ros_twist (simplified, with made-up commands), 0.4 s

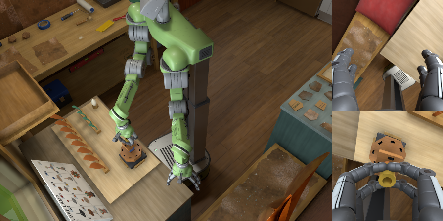R 384 184 202, 0 0 -100, 57 -82 0, 0, tips 19 -8 130, 18 6 130, -18 7 131, -18 -7 130. L 237 535 189, 8 18 -98, 77 -64 -5, 126, tips 18 74 147, 18 -74 147, -18 -74 147, -18 74 147. Base. Camera 502 1040 1540, -23 -56 -80, -89 46 -6

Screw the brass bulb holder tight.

right_twist: {linear: {x: -0.001, y: -0.001, z: -0.001}, angular: {x: -0.01, y: 0.00, z: -0.54}}
right_gripper: {position: 0.000}
right_thumb: {thumb_x: 0.000, thumb_y: 0.000, thumb_z: 0.000}
right_index: {index_x: 0.000, index_y: 0.000, index_z: 0.000}
right_middle: {middle_x: 0.000, middle_y: 0.000, middle_z: 0.000}
right_ring: {ring_x: 0.000, ring_y: 0.000, ring_z: 0.000}
left_twist: {linear: {x: 0.000, y: 0.000, z: 0.000}, angular: {x: 0.00, y: 0.00, z: 0.00}}
left_gripper: {position: 0.126}
left_thumb: {thumb_x: 0.000, thumb_y: 0.000, thumb_z: 0.000}
left_index: {index_x: 0.000, index_y: 0.000, index_z: 0.000}
left_middle: {middle_x: 0.000, middle_y: 0.000, middle_z: 0.000}
left_ring: {ring_x: 0.000, ring_y: 0.000, ring_z: 0.000}
cmd_vel: {linear: {x: 0.000, y: 0.000}, angular: {z: 0.000}}
